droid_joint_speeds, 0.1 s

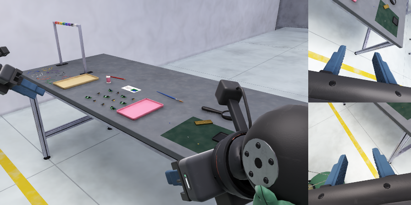R joints 43 37 -17 128 -91 90 -11, 631 -137 291, 19 75 -63, 97 -23 2, 50. L joints -14 68 36 141 65 -78 -118, 562 468 259, 74 -10 -66, 23 -89 39, 53. Torso joints 590. Camera 395 -354 550, 56 72 -41, 78 -62 -2

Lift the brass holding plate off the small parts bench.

[0.37, -0.23, -0.51, -0.41, -0.32, 0.15, 0.03, 0.60, 0.34, 0.27, -0.63, -0.19, -0.16, 0.25, 1.36, 0.60, 0.002]
